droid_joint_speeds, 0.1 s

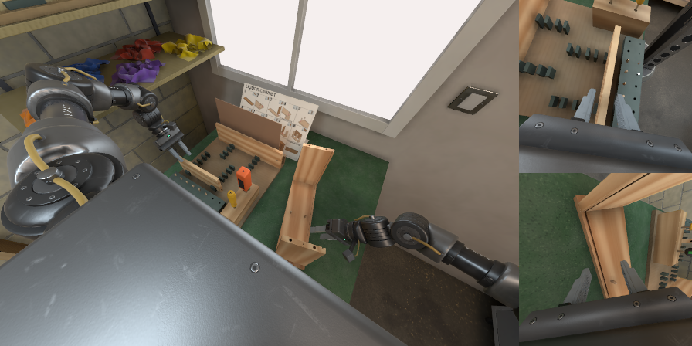R joints 61 29 -99 99 -41 -2 -48, 393 -44 78, -17 60 -78, -23 75 62, 54. L joints 86 79 -125 68 -57 48 -7, 341 604 161, 1 -57 -82, -100 -2 0, 36. Torso joints 877. Base. Head 34 55. Camera 110 40 761, 47 32 -82, 56 -83 0

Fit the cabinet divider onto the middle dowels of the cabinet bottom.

[-0.03, 0.03, 0.04, 0.03, 0.02, -0.03, 0.12, 0.51, -0.15, 0.01, 0.03, 0.01, 0.18, 0.01, 0.10, 0.67, -0.001, 0.000, 0.000, 0.00, 0.00, 0.00]
